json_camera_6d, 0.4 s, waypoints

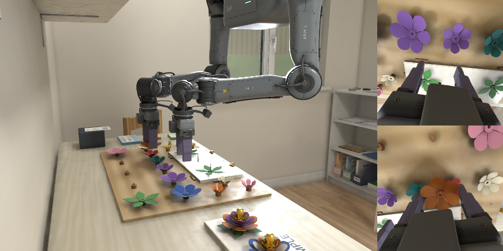R -145 65 1188, 1 98 20, -39 -18 90, 77. L -16 96 1043, 1 98 20, -27 -19 94, 66. Base. Camera 381, -1 -98 -20
{"right": {"position": [-0.145, 0.065, 1.188], "rotation": [-0.922, 0.083, -0.377, -0.386, -0.179, 0.905], "gripper": 0.077}, "left": {"position": [-0.016, 0.096, 1.043], "rotation": [-0.962, 0.064, -0.265, -0.272, -0.188, 0.944], "gripper": 0.066}, "base": [0.000, 0.000, 0.000]}

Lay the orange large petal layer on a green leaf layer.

{"right": {"position": [-0.053, 0.060, 1.221], "rotation": [-0.932, 0.082, -0.354, -0.363, -0.181, 0.914], "gripper": 0.077}, "left": {"position": [-0.077, 0.104, 1.051], "rotation": [-0.915, 0.092, -0.392, -0.403, -0.185, 0.896], "gripper": 0.066}, "base": [0.000, 0.000, 0.000]}
